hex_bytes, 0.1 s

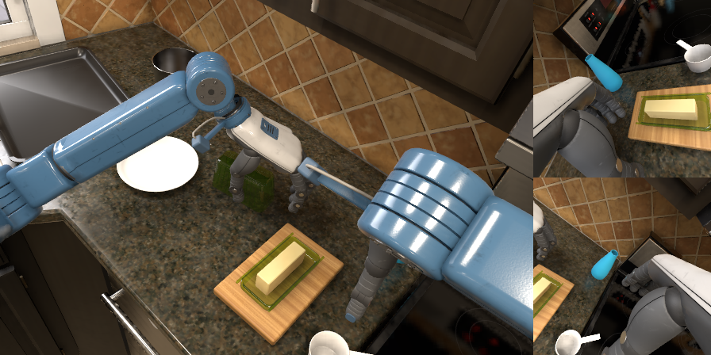R 225 503 329, 0 100 0, 69 0 72, 136, tips 21 -15 175, 30 148 177, 6 149 178, -18 150 173, -40 147 146. L 71 668 593, 0 100 -1, -100 0 8, 91, tips 21 -11 177, 30 -123 178, 6 -123 178, -18 -123 173, -39 -127 155. Camera 1719, 8 71 70, 99 -10 0

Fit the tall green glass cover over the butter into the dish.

80080080080080080000080080080080080080080080080080080080080080080074383E7FE7FE7F86B5534800800800800800800800800800800800800800800800
